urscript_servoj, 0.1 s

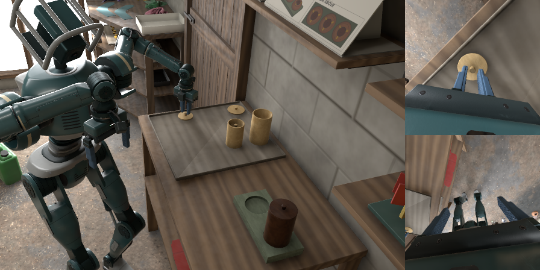R joints 125 35 -95 101 -58 99 -113, 397 -126 357, 0 0 -100, 0 -100 0, 110. L joints 83 134 -108 115 84 -67 74, 101 574 43, -1 1 -100, 100 5 -1, 23. Torso joints 418. Base. Camera 1084 -646 1024, -47 66 -58, 79 61 4
servoj([2.1902, 0.6118, -1.6602, 1.7607, -1.0207, 1.7365, -1.9689]) # right
rq_move(0) # right
servoj([1.4529, 2.3404, -1.8925, 2.0039, 1.4634, -1.1723, 1.2927]) # left
rq_move(201) # left
set_torso([0.418])
set_base([0.000, 0.000, 0.0000])

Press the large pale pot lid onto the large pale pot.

servoj([1.4584, 2.3263, -1.9304, 1.9922, 1.4462, -1.1413, 1.3008]) # left
set_base([0.000, 0.000, 0.0001])
